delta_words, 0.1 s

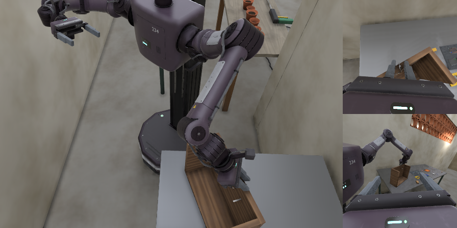R -327 547 785, 79 7 -60, -57 -24 -78, 110. L 232 759 307, 61 77 -18, -29 0 -96, 23. Camera 1825, 0 79 61, 100 1 0

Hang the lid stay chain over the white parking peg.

R right 0 tipaway 0 L right 0 tipaway 0 close 23
